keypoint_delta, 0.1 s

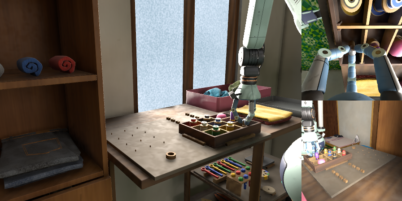R 371 301 921, -1 100 1, -6 -1 100, 13, tips 0 -14 146, 13 8 146, -12 7 146. Base. Camera 366, 0 23 97, 100 2 0

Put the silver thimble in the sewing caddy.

R500502500499500513501501487t500505498i494496497m506496497
